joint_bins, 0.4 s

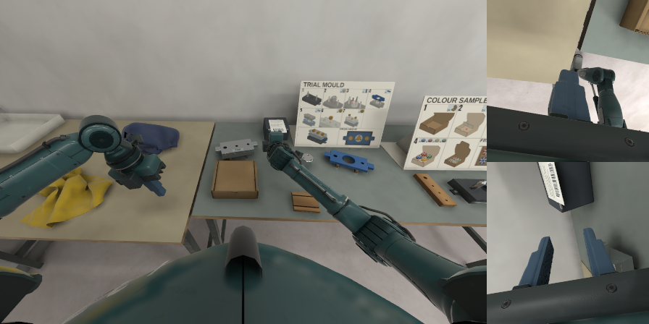R joints 37 18 -47 84 -16 -50 148, 664 -117 107, 94 1 -35, -35 -1 -94, 38. L joints 43 61 -42 122 82 -95 51, 376 240 140, 0 -21 -98, 0 -98 21, 0. Torso joints 408. Base. Head 0 46. Camera 110 0 537, 70 0 -72, 0 -100 0

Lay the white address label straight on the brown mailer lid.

140 151 132 105 157 162 120 87 128 128 128 128 128 128 128 0 128 128 128 128 128 128
